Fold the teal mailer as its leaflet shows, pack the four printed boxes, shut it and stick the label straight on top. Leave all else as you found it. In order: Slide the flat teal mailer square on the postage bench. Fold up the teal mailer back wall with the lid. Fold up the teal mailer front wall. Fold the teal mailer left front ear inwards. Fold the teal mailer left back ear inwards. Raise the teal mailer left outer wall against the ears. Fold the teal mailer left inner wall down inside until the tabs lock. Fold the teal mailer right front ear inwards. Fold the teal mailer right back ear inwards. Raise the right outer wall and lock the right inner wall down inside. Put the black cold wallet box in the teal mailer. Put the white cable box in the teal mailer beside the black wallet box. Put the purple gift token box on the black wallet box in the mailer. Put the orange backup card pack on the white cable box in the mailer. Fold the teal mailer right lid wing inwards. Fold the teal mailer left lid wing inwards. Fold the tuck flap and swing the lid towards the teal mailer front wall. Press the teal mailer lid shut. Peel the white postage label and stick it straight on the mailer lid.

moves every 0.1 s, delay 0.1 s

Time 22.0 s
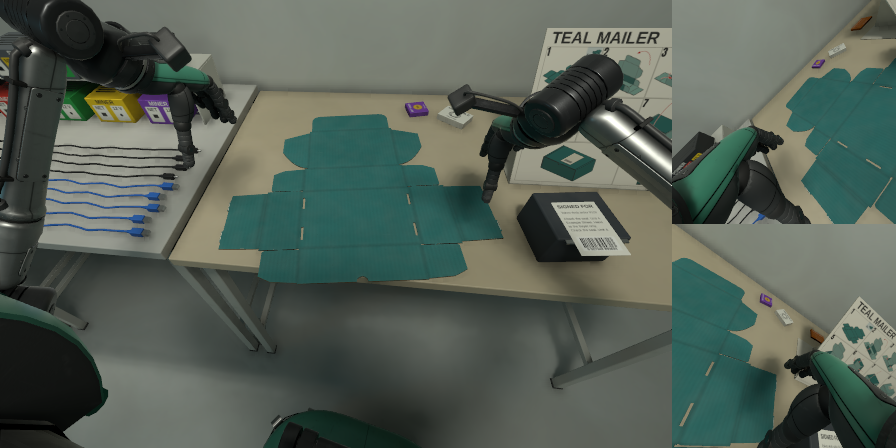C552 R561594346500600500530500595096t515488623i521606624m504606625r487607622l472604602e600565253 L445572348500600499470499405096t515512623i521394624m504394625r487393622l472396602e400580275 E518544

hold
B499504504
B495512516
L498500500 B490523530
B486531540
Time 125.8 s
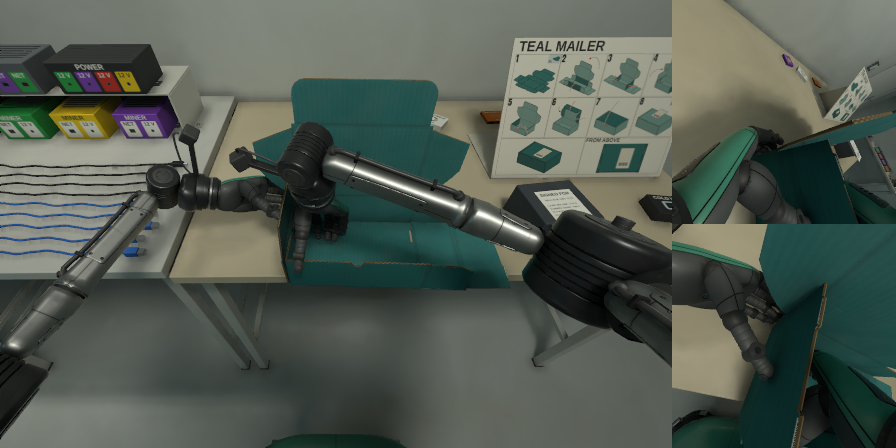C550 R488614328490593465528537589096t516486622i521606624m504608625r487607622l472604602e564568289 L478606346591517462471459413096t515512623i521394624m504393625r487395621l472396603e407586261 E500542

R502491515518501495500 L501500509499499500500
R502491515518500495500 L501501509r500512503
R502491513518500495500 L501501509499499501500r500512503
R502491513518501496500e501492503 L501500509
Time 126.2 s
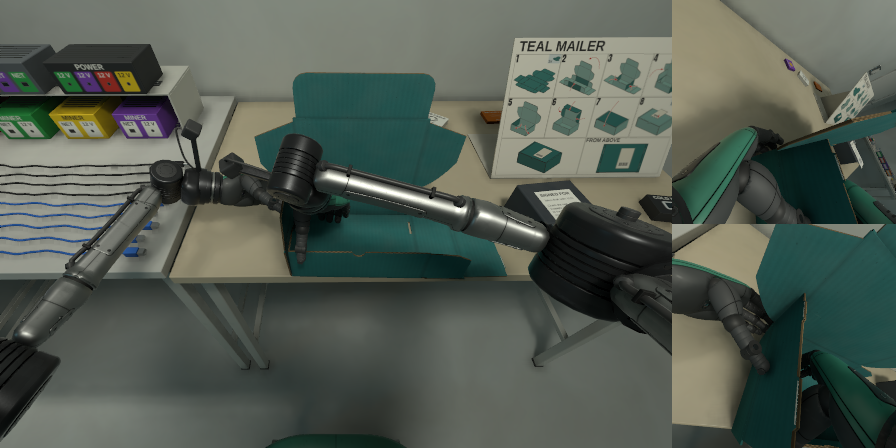C550 R489610334497599489530511595096t516486622i521606624m504607625r487607622l472604602e565565290 L479606351592517464473459413096t515512623i521394624m504393625r487395622l472396603e410586264 E500542

R502491512519501497500t503505501e503493503 L501500509499499500500r500511502
R502491512520501499500e504496501 L501501510
R502492507520502500500e505499499 L501501506
R503492502520503500500e504500499 L501500501499500500500r500510502
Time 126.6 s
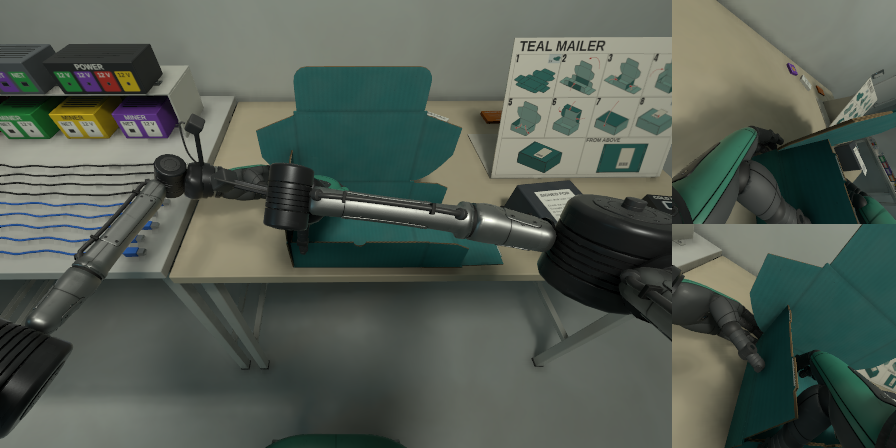C550 R489607338499599516530485594096t516487622i521606624m504607625r487607622l472604602e566563291 L478606355592517465475459412096t515512623i521394624m504393625r488394622l472396603e412584267 E500542

R502492497520503500500 L501500498
R501492496521503500500
R501493495521503501500 Lr499511503
R501494494521503501500
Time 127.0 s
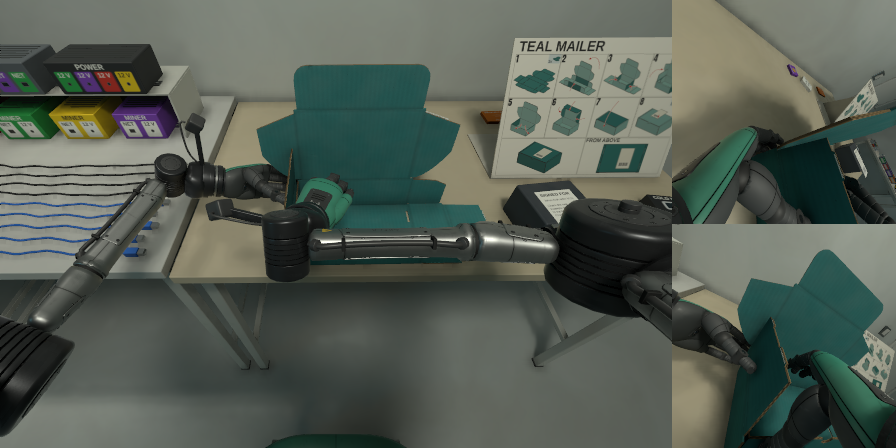C550 R490604337499590543533459585096t515487622i521606624m504607625r487607622l472604602e567565290 L479606356592517466475459412096t515512623i521394624m504393625r488393621l472396603e412585267 E500542

R501495493521503500500
R501495492521503500500e492502500
R501496493518503500500e492501501
R501498495515502500500
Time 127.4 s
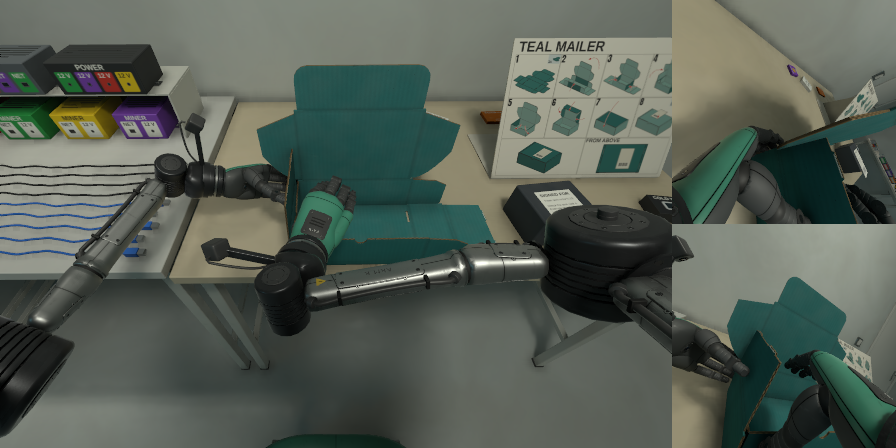C550 R490601334501575566536438570096t516488622i521606624m504607625r487607622l472604602e564566290 L479606356592517466475459412096t515512623i521394624m504393625r487393622l472396603e412585267 E500542

R500499497513502500500
R501498497512502501500e495513494
R501499498509502501500
Lr500512502
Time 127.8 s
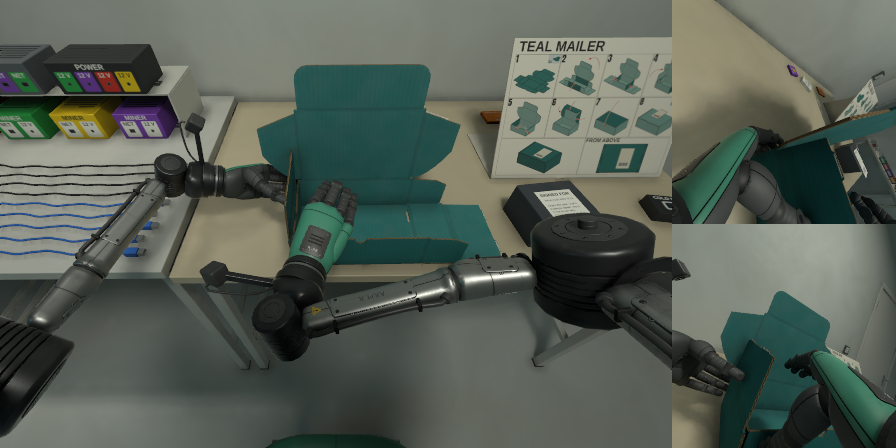C550 R491600332502565576538429560096t516488622i521606624m504607625r487607622l472604602e563569288 L479606356592517466475459412096t515512623i521394624m504393625r488393622l472396603e412585267 E500542

hold
hold
hold
hold
Lr499512503
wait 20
Lr499513503
hold
hold
hold
hold
hold
hold
hold
hold
hold
hold
hold
hold
hold
hold
hold
Lr500513503
hold
hold
hold
hold
hold
hold
hold
hold
hold
Lr499513503
hold
hold
hold
hold
L502500498498499501500
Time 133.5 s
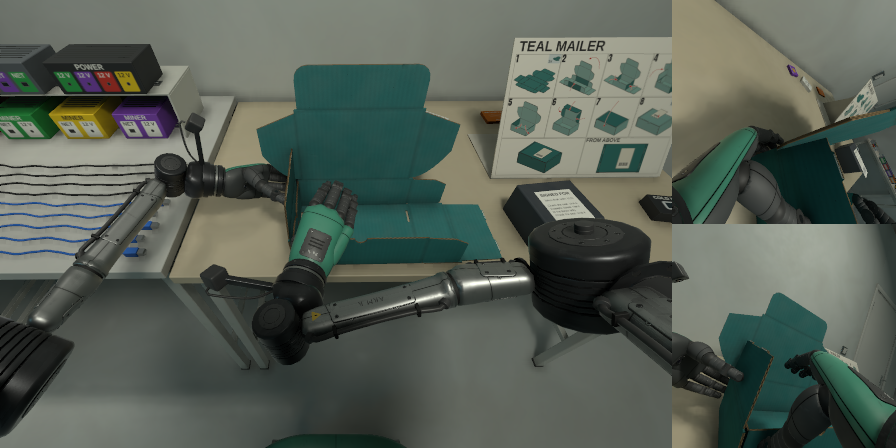C550 R491600332502565576538429559096t516488622i521606624m504607625r487607622l472604602e563570288 L478606356592517466475459412096t515512623i521394624m504393625r487393622l472396603e412585267 E500542

L503500497498496502500
L504500497498495502500
L504500497499495502500
L504500497499495502500
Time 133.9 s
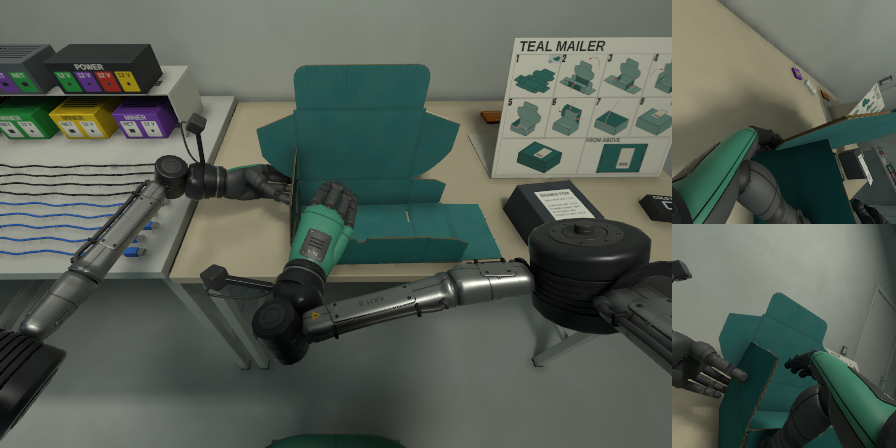C550 R491600332502565576538429559096t515489622i521606624m504607625r487607622l472604602e563570288 L480606356594520473483458411096t515512623i521394624m504393625r487394622l472396603e410585264 E500542

L504500497499495502500r500512503
L505501497499495502500
L505501497500495502500
L505501496500495502500r500511502
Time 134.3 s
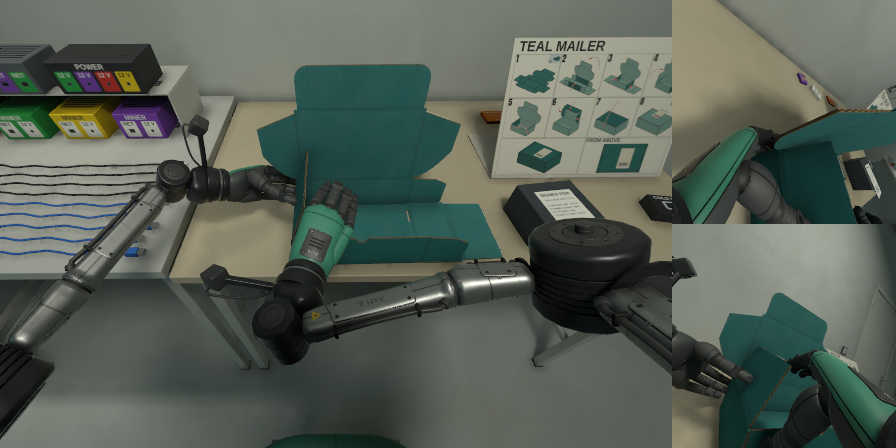C550 R491600332502565576538429559096t514489622i521606624m504607625r487607622l472604602e563570288 L481606356596522480491458410096t514513622i521394624m504393625r487394622l472396603e408586261 E500542

L505501496500495502500t501499500
L505501497500495503500
L505501497500494503500t502498500r499510502
L505501497500494503500t502497500
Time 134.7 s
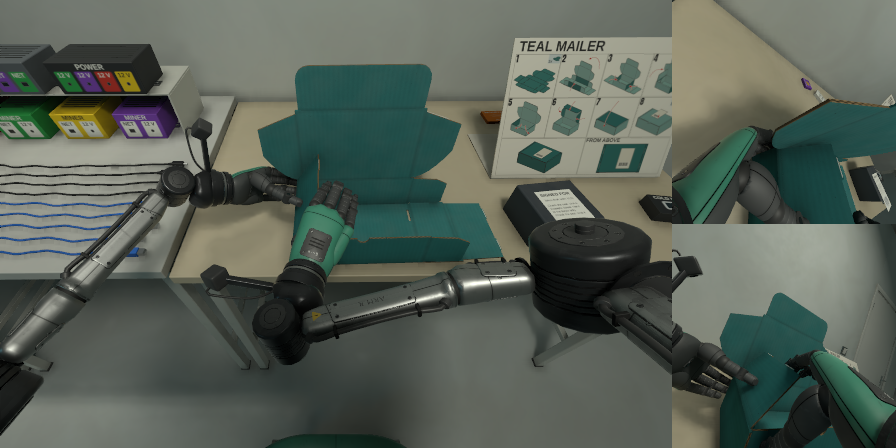C550 R491600332502565576538429559096t513489622i521606624m504607625r487607622l472604602e563569288 L482606355596525488499459409096t514512622i521394624m504393625r488394622l472396603e406587258 E500542

L505501497500495502500t502496501
L504501497500497502500t502495501r499510502
L502501498500498501500t501495502
L502501498r500510502
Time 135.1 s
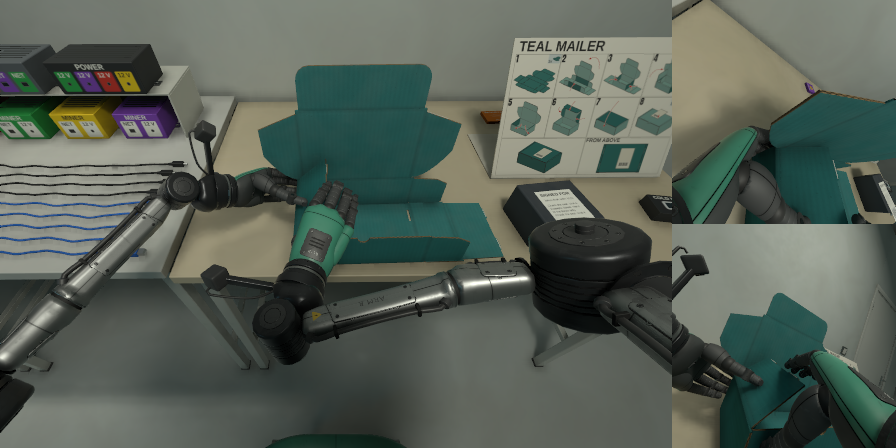C550 R491600332502565576538429559096t513489622i521606624m504607625r487607622l472604602e563569288 L483606355596526493504461408096t516511622i521394624m504393625r487393622l472396603e405587257 E500542

hold
Lt500497501
Lt500497500
Lr500511502
hold
Lt499498500
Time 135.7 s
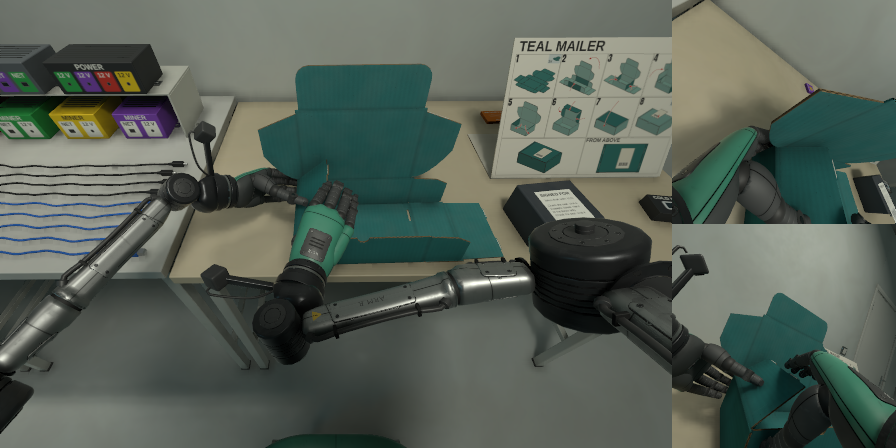C550 R491600333502565576538429559096t513489622i521606624m504607625r487607622l472604602e563569288 L483606355596526493504461408096t516510623i521394624m504393625r487392621l472396603e404587257 E500542

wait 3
Lt498498501r500512503
hold
Lt498497501
Lr501512502
hold
hold
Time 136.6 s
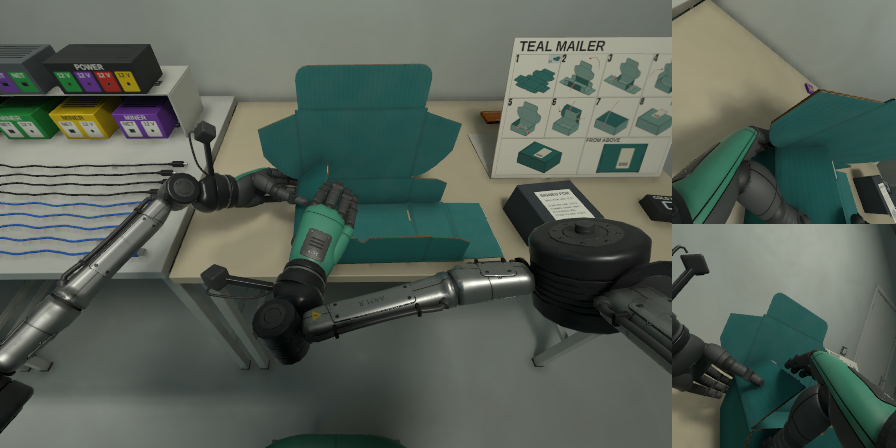C550 R491600332502565576538429559096t513489622i521606624m504607625r487607622l472604602e563569288 L483606355596526493504460408096t516511623i521394624m504393625r488393621l472396603e404587257 E500542

Lr500512503
Rt506502500 Lt498497500
hold
Lr500513503
Rt506502501 Lt497496501
hold
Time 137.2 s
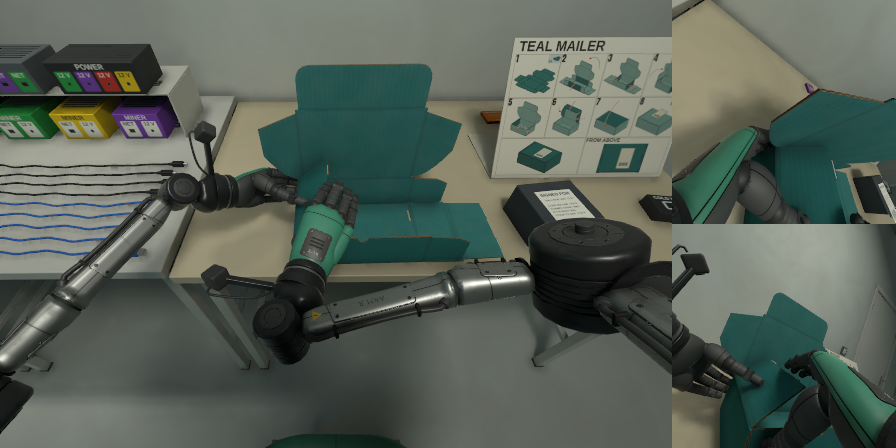C550 R491600333502564576538429559096t514490622i521606624m504607625r487607622l472604602e563570288 L483606355596526493504460408096t516510622i521394624m504393625r488392621l472396603e404587257 E500542

Lt497496501
hold
hold
Lr500514503
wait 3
Lr500514502
hold
Lt497496501
hold
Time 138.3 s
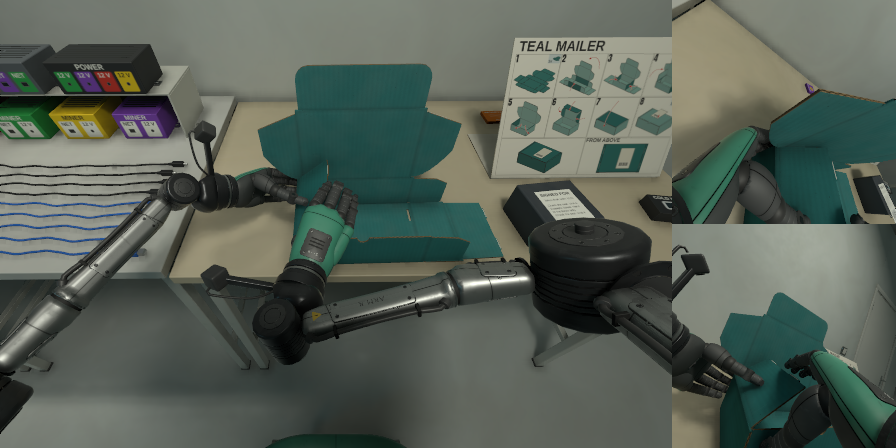C550 R491600332502565576538429559096t514489622i521606624m504607625r487607622l472604602e563570288 L483606355596526493504460408096t515511623i521394624m504393625r488393621l472396603e404587257 E500542

L501502498499500501500
Lt497497500
Lr500513503
hold
Lt497496501
Lr500514503
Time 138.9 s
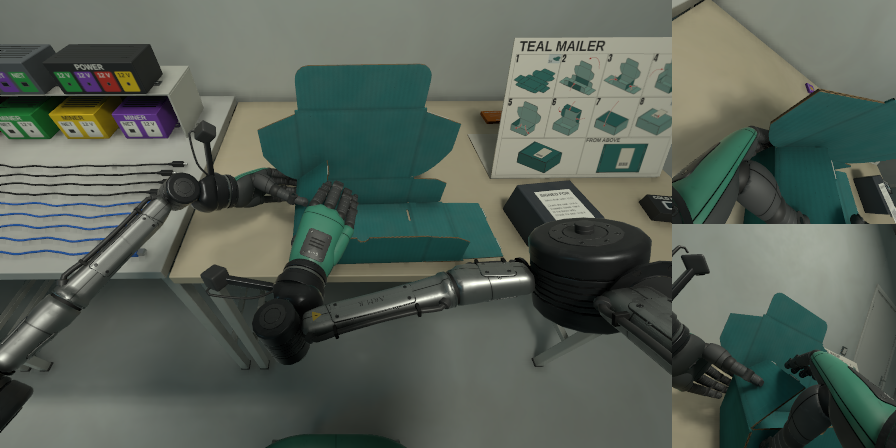C550 R491600332502565576538429559096t514489622i521606624m504607625r487607622l472604602e563570288 L483606355596526493504460408096t515510623i521394624m504393625r487393621l472396603e404587257 E500542

hold
hold
Lt497497500
hold
hold
Lr500515504
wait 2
Lr500515503
hold
R499499502501499500500
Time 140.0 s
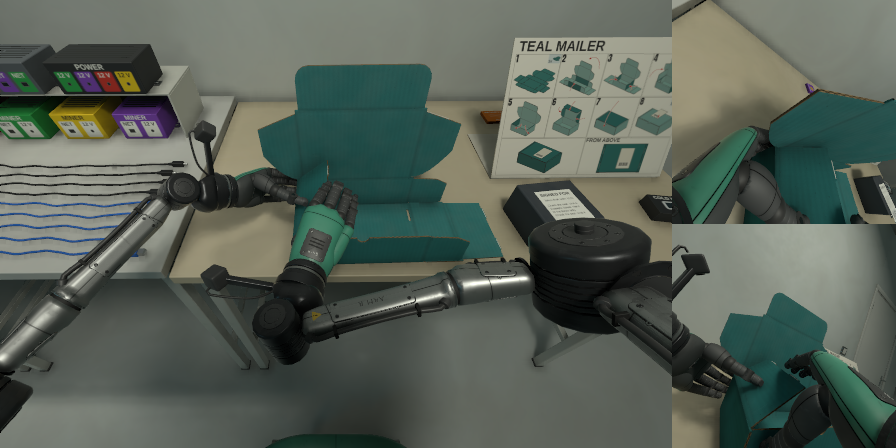C550 R491600332502565576538429559096t514489622i521606624m504607625r487607622l472604602e563570288 L483606355596526493504460408096t515510622i521394624m504393625r487393622l472396603e404587257 E500542

R498500505497494500500
R497501508493489500500
R497501510490488499500 Lt498497500
R497501510487490498500 Lt498497501r500515502
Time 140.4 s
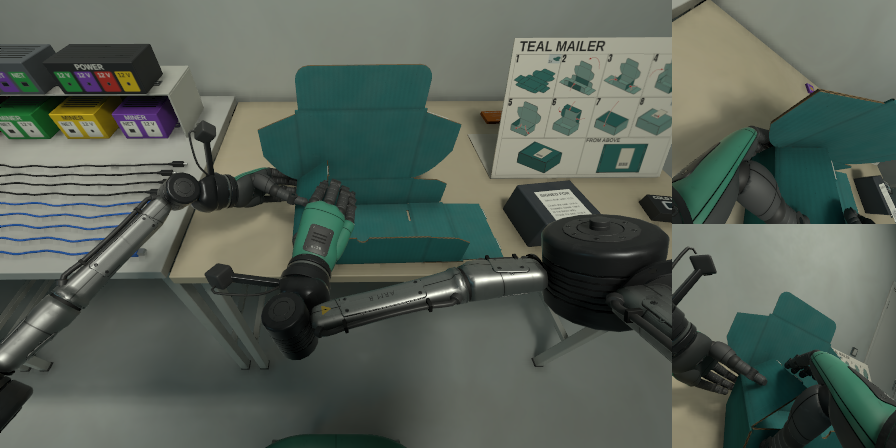C550 R490601334495571571530434569096t514489622i521606624m504607625r487607622l472604602e569567289 L483606355596526493504460408096t515510622i521394624m504393625r487393622l472396603e404587257 E500542

R497502510485496496500
R496503510484500495500t504503501m501497501
R496504509484502495500m502496502e492495504
R497504508484503496500t503504501i499498501m503496502e491495504 Lr501515503
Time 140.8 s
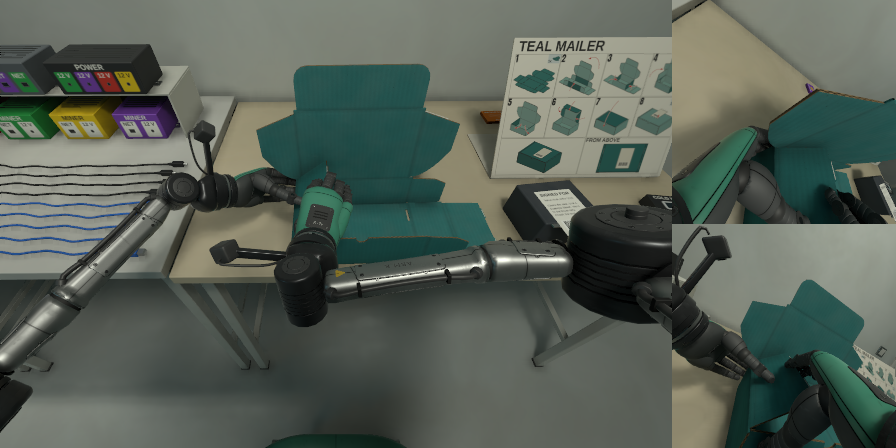C550 R489602337496585552523450583096t516487622i522608623m501608624r487607622l472604602e569564290 L482606355596526493505460408096t515510623i521394624m504393625r487393621l472396603e404587257 E500542

R498503506489502498500 Lt500498500
Ri498496502m504497501
Rm505498500
Ri497497501m505499500
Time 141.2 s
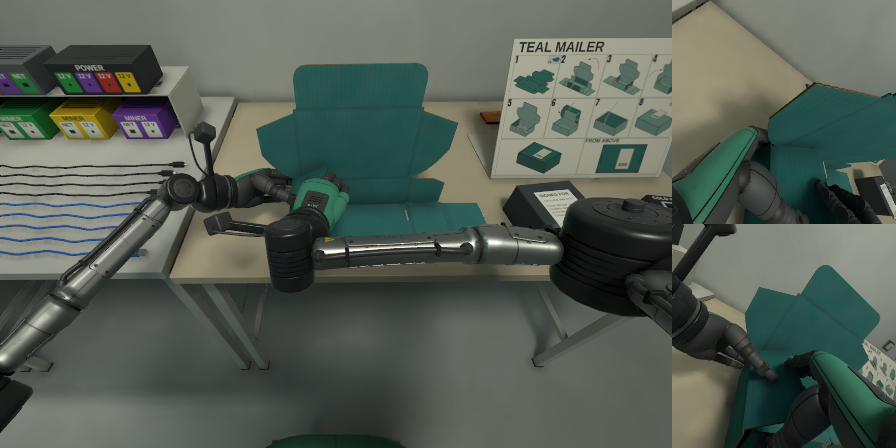C550 R489603338500591542524459588096t516488622i523607624m500605626r487607622l472604602e568564290 L482606356596527494505461408096t514509623i521394624m504393625r488392621l472396603e404587257 E500542

Rm506500499 Lt500499500
Ri496496501 Lr500516503
Rm507501499 Lt501499500
hold
Ri495496501m508502500 Lr500517504
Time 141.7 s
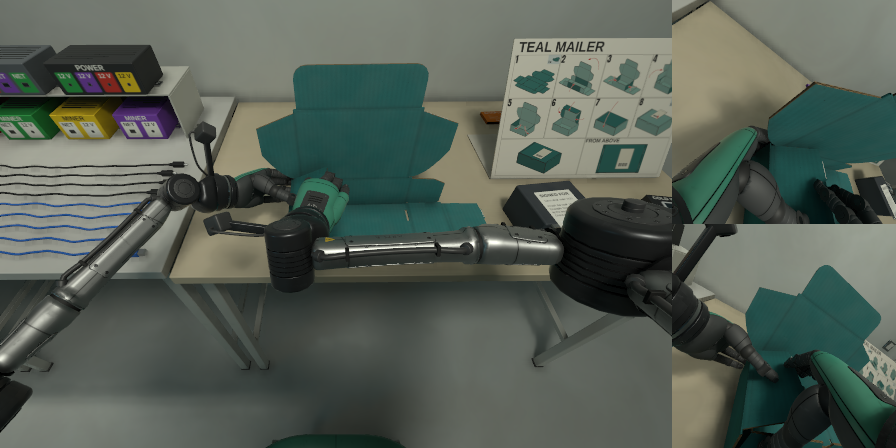C550 R489603338500591542524459588096t516488622i523607624m501605625r487607622l472604602e568564290 L482606356596527494505461408096t516508623i521394624m504393625r488393621l472396603e404587257 E500542

hold
Rm509501500
Ri494496501m509501500
Rm510501500
Ri493495501
Rm510500499
Rm510500499
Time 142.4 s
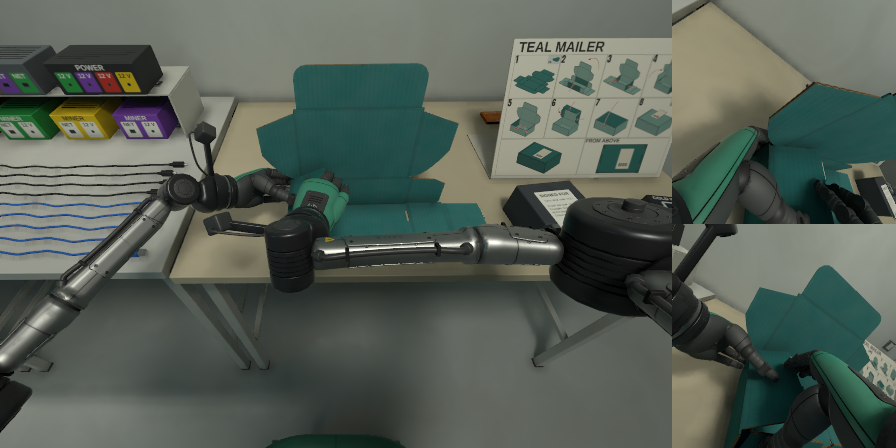C550 R489603338500591542524459588096t516488622i523606624m503606626r487607622l472604602e568564290 L482606356596527494505461408096t516508622i521394624m504393625r487393622l472396603e404587257 E500542

Ri493494501m510500499
Ri492493501m510500499
Ri492492502
Ri492491502m511501499
Ri491490502
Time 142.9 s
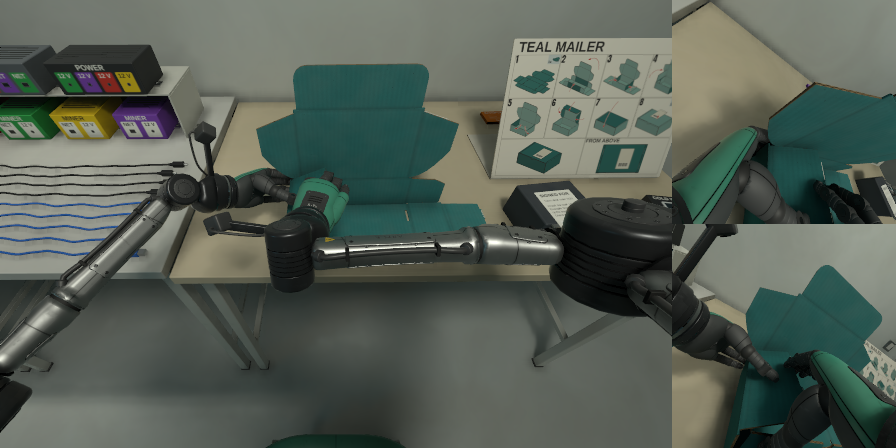C550 R489604338500591542523459588096t516488622i523605624m503606625r487607622l472604602e568564290 L482606356596527494505461408096t516508622i521394624m504393625r488393622l472396603e404587257 E500542

Ri491489502
Rm507500500 Lt500503501
Ri496493501m501500500 Lt499504500
Ri496493501m498501500 Lr500515502
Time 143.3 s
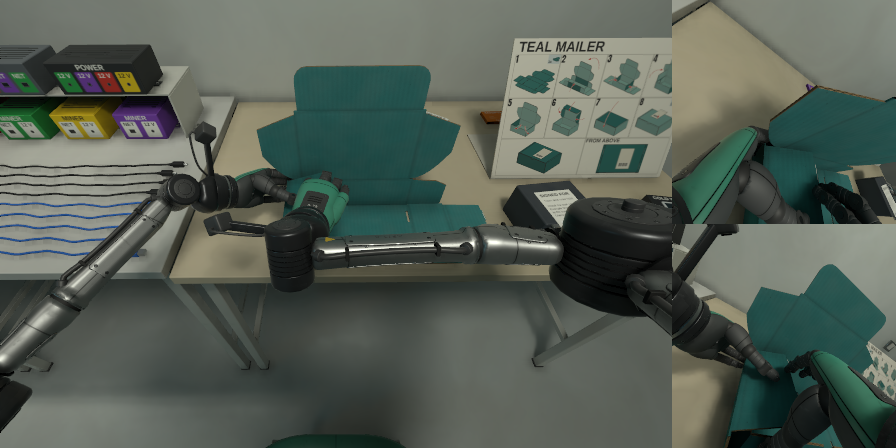C550 R489604338500591541523460589096t516487622i518599626m508606625r487607622l472604602e568564290 L482606355596527494505461408096t515510623i521394624m504393625r488394622l472396603e404587257 E500542

Ri497494501m498501500
Ri498498500m498500500 Lt500501500
Ri501500500
Lr500513503
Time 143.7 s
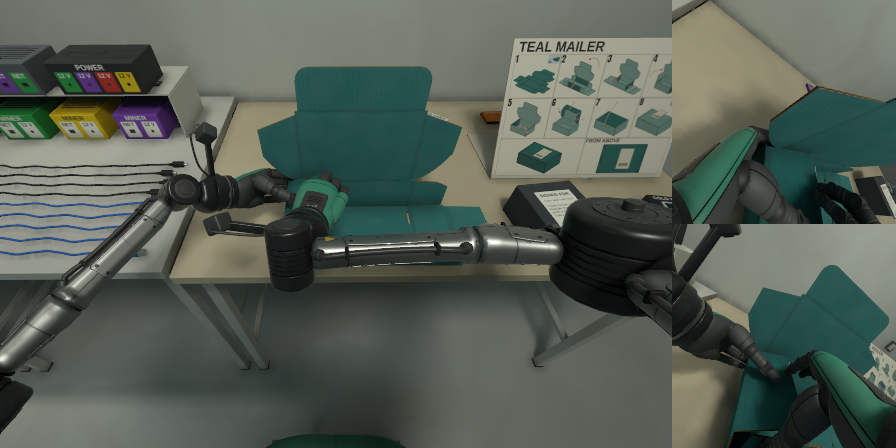C550 R488604338500591541523460589096t515486622i514596626m505607625r487607622l472604602e568564290 L483606355596527494505461408096t515512623i521394624m504393625r488395622l472396603e404587257 E500542

Ri502499500
Ri502499500
Ri503499500 Lr500513502
hold
Ri503499501 Lr500512502
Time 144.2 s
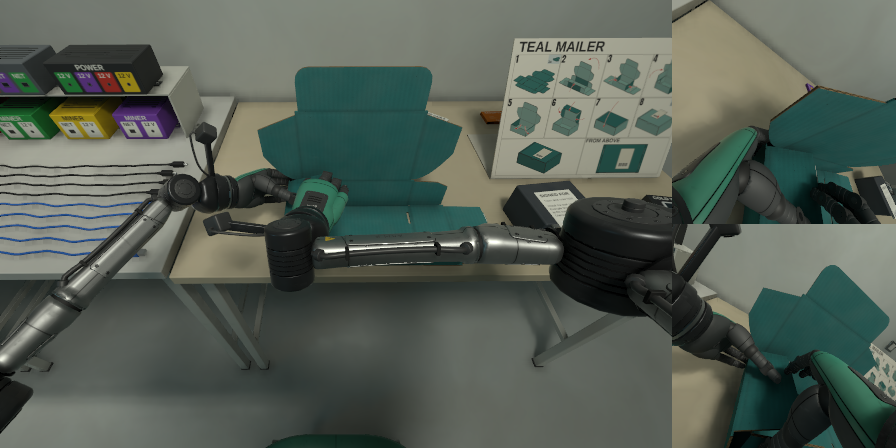C550 R488604338500591541523460589096t515486622i518596626m505606625r487607622l472604602e568564290 L483606355596527494505461408096t515512623i521394624m504393625r488395622l472396603e404587257 E500542

Ri503499501m499500501
Ri503504500
Ri501508498 Lr500511503
Ri500509498
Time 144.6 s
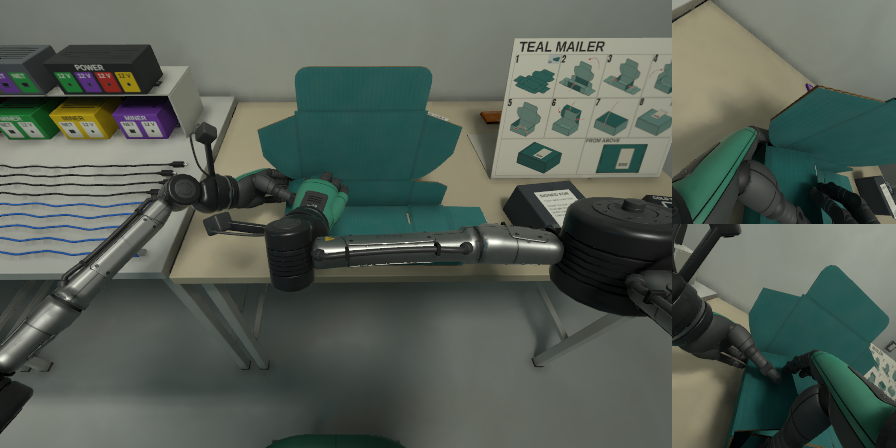C550 R488604338500591541523460589096t516486622i522600626m504607626r487607622l472604602e568564290 L483606355596527494505461408096t515512623i521394624m504393625r488394622l472396603e404587257 E500542

hold
hold
Rm500499500
hold
hold
Lr499511502
hold
hold
Rm501499500
hold
hold
Rm500499500
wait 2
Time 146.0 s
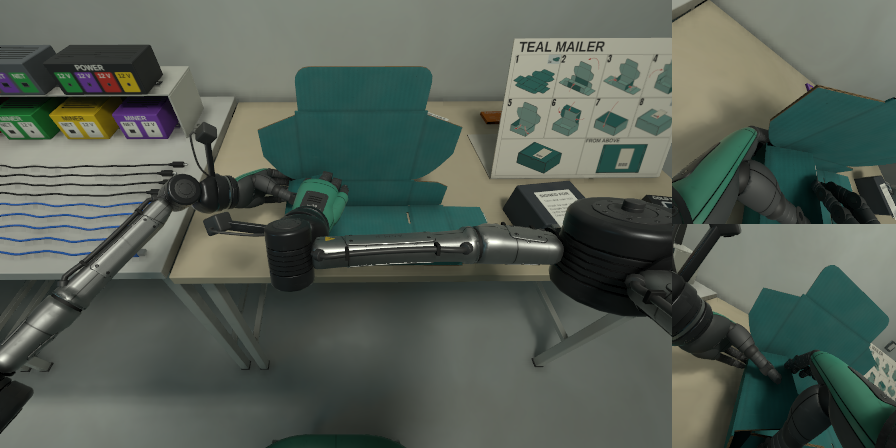C550 R488604338500591541523460589096t516486622i521606624m504606625r487607622l472604602e568564290 L483606355596527493505461408096t515512623i521394624m504393625r487393621l471395602e404587257 E500542

hold
Rm500498500 Ll499498499
Lr499510502
hold
Ll500501500
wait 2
Ll501501501
L500501499498501500500t500497501i500508501m500504500r500505502l500502502
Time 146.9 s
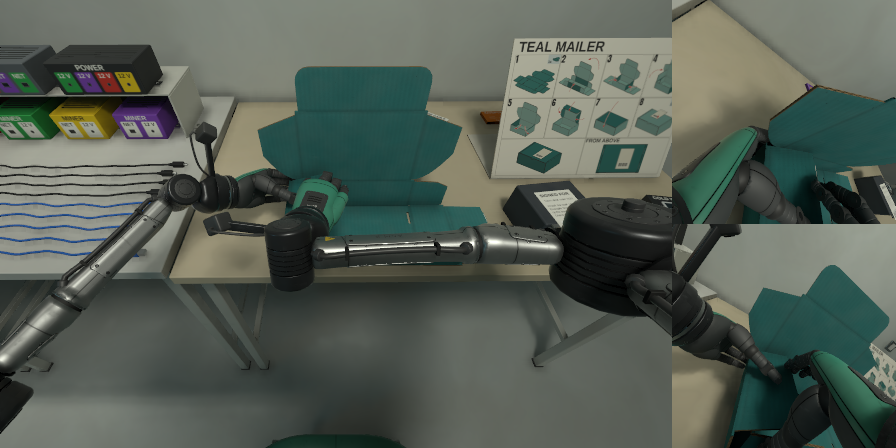C550 R488604338500591541523460589096t516486622i521606624m504606625r487607622l472604602e568564290 L483606355596527493505461408096t515512623i521394624m504393625r487393621l472396602e404587257 E500542

L498501501496505499500t500491501i500514501m500509500r500502501l501506504
Rm500499501 L496501503495509498500t500489501i500516501m500512500r500501500l500508504
L497501505495510498500t500488500i500513500m500501500l501508504
L498501504497509499500t500488500i499500500m500499500l501507503
